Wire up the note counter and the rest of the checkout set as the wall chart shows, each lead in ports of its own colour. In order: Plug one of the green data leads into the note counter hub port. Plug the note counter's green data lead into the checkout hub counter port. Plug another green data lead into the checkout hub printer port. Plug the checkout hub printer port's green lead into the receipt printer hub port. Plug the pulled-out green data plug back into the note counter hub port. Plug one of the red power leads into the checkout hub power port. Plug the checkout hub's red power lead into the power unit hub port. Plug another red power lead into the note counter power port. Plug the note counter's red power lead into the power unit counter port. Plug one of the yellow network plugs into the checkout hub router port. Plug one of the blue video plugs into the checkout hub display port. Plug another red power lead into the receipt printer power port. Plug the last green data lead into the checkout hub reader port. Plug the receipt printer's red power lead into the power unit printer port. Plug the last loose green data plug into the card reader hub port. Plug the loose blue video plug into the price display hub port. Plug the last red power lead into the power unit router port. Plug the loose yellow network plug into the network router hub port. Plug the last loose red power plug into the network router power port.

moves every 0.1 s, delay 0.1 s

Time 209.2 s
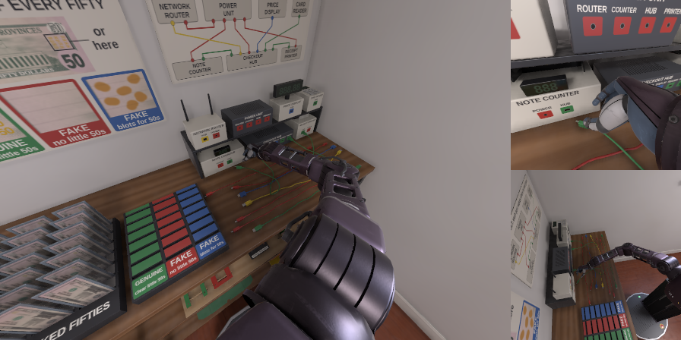C545 R486637406435575508508497600015t512520604i513559605m505536563r492534555l482533550e550588325 E448545

R499530504496504498500
R499522500
R499511499
hold
hold
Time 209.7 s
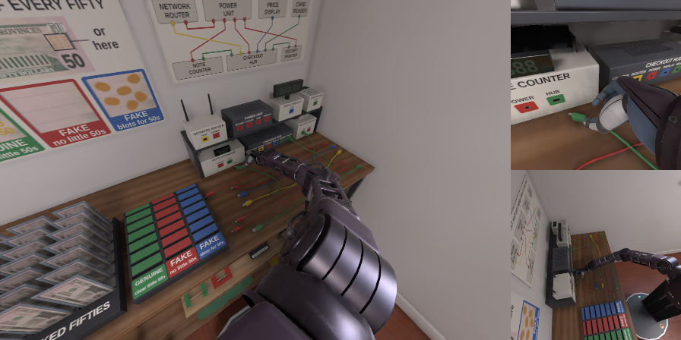C545 R485647408436577507512500599015t512520604i513559605m505536563r492534555l482533550e543593326 E448545

hold
R499500498
R498501498t500501500
R490506498500499500500t500506499i500495499m500500499
R482512497500498500500t500503500i499498500
R483516497500498500500t501507499i501494499r500500499
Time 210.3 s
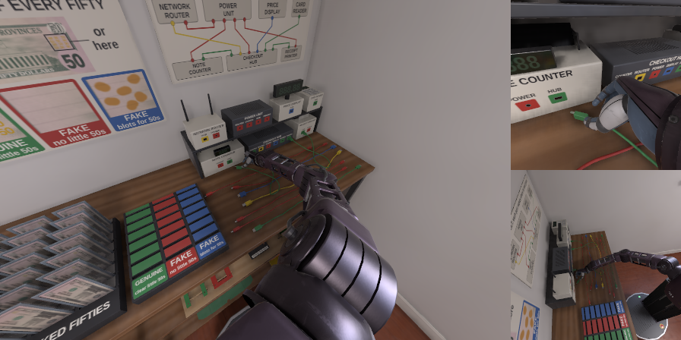C545 R482650407436577506510501599010t512523604i513556605m505536562r492534555l482533550e539595326 E448545

R491515498501498500500t500499501i500500501r500499500
R497509499t501506499i501495499r500500499
Rt500497501i499502501m500500501r500500501
hold
hold
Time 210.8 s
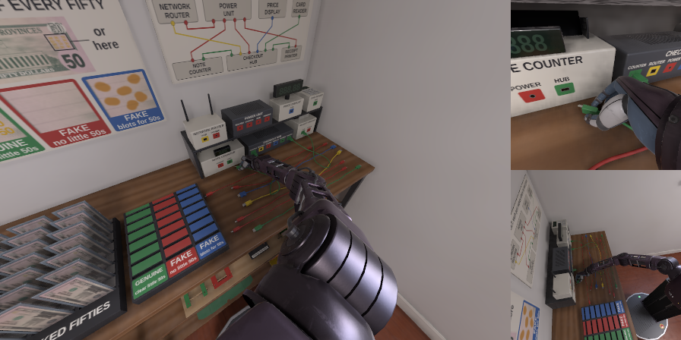C545 R479654407436576506508500600008t514524604i513555605m505536563r492534556l482533550e535597326 E448545

Rt499503500i500496500
Rt499505500i500495500
Ri500494500
Rt499505500i500494500
Rt499505500i501494500
Rt499505500i501493500
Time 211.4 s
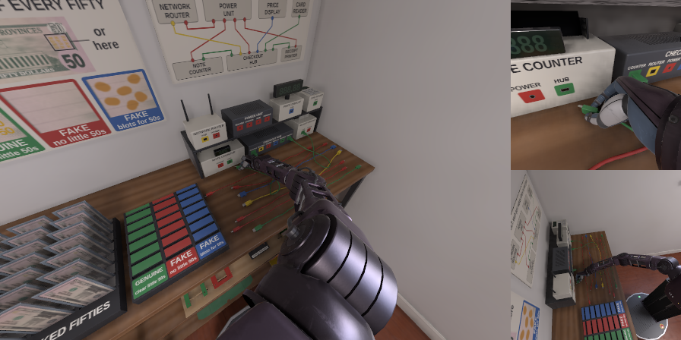C545 R479654407436576506508500600002t514528605i513549606m505536563r492534556l482533550e535597326 E448545

Rt499505498i501494498m500500499r500500499
Rt500513495i502487494m500500498r500500498l500500499
Rt501520491i504480490m500500497r500500497l500500498
Rt501522490i504480490m500500497l501500498
Ri504480491m500500497r500500498l501500498
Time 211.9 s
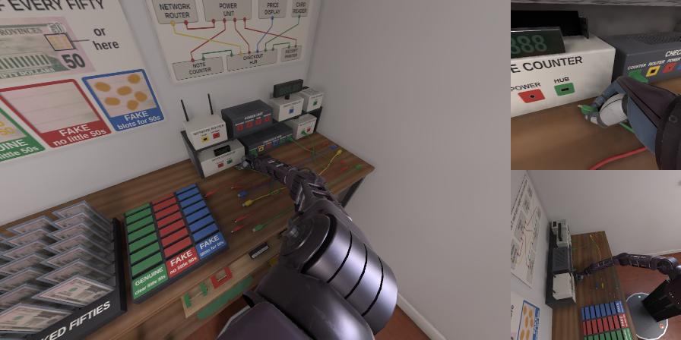C545 R480654407436576506508500600000t514530605i513547605m505536560r492534554l482533548e535597326 E448545

R499500499t500515494i502486494m500500497r500500498l501501498
Rt500509497i502491497r500500498l500500498
Rt500511497i502490497m500500497r500500498l500500498
Rt500513496i502487496r500500498l500500498
Rt500515495i502485494m500500497r500500498
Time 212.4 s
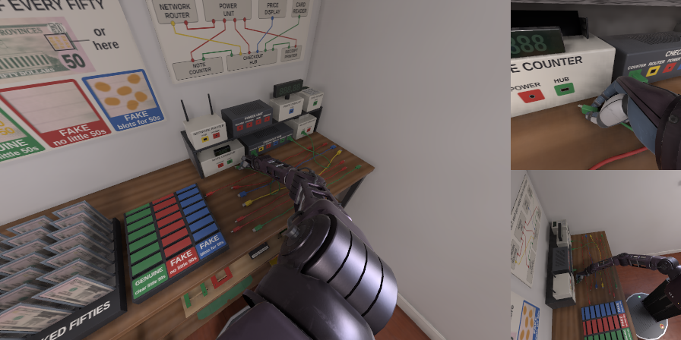C545 R479654407436576506509500600000t514530604i514547606m506537556r492534551l482533546e535597326 E448545

R499499498t501517493i503483492r500500498l500501498
R499489497499501500500t502519492i504481491m500501498r500501498
R499479496497502502500t502521491i504480490
R497475493492504505500t501515494i503485494l500501499
R495478489487506508500t501517494i503483493m500501499r499501499
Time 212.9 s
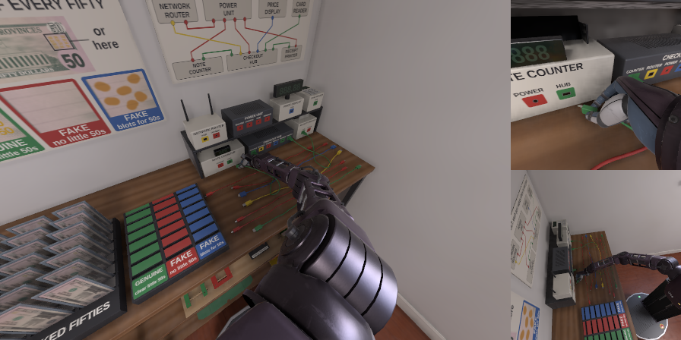C545 R479649406434575505511503599000t514530604i513547605m506538553r492534548l482535543e540595326 E448545

R493484485485508509500t500511497i501489496
R492487483485508509500t501513496i500487495m500500499
R491491480484508509500t503515495i501484494r500501499
R491492480484508509500t503513495i502487495
R490494479485508509500t503510497i501490496e507497499
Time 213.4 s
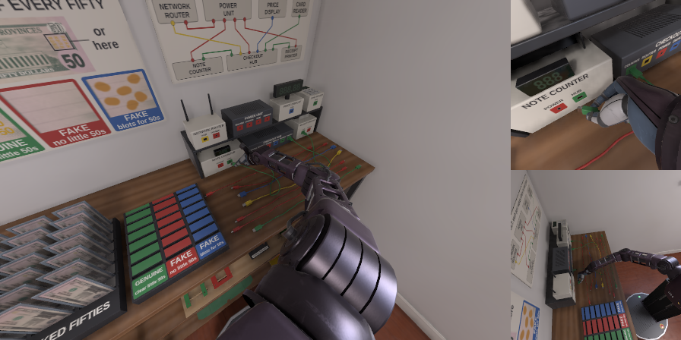C545 R475642398423564496522532592000t513530605i517547606m506538552r491535547l482535543e545593325 E448545

R490495479485508510500i498490496
R490497478485508510500t501510497i500489496
R490498478485508510500
R490498479485508510500
R491498480486507509500
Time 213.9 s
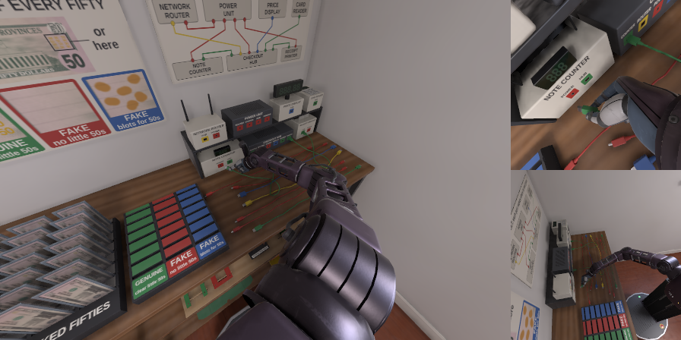C545 R470639387412547493526560576000t512530605i513548606m506538552r491536547l482535543e548594323 E448545

R494498487491504506500
hold
hold
hold
B499497500
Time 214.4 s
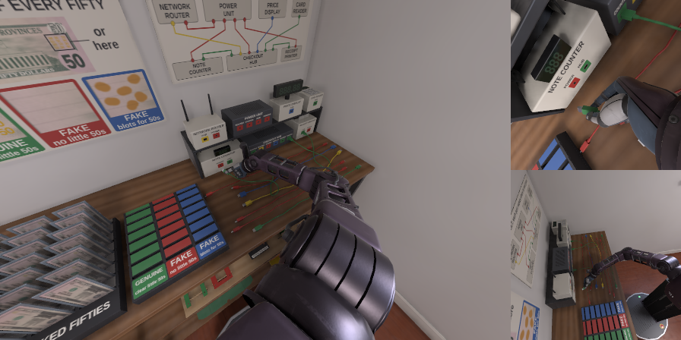C545 R468639383409540493526570567000t512530605i513548606m506538552r491536547l482535543e549594322 E448545

B498488501
B496475501
B495463501
B493456502
B493451502
